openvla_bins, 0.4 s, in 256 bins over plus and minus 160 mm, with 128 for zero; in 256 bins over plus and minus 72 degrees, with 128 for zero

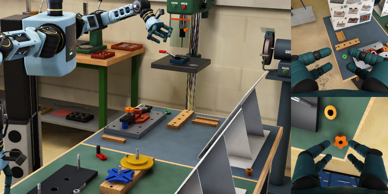R -401 264 1139, -2 96 29, -12 29 -95, 38, tips 19 -27 131, 19 27 131, -19 27 131, -19 -27 131. L 94 -262 1997, 52 80 -30, -69 19 -70, 29, tips 19 23 109, 19 -23 109, -19 -23 109, -19 22 109. Base. Camera 655, 3 -96 -29

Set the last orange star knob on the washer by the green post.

130 127 131 128 128 128 89 128 128 128 128 128 128 128 128 128 128 128 128 128 128 128 128 128 128 66 128 128 128 128 128 128 128 128 128 128 128 128 128 128 128
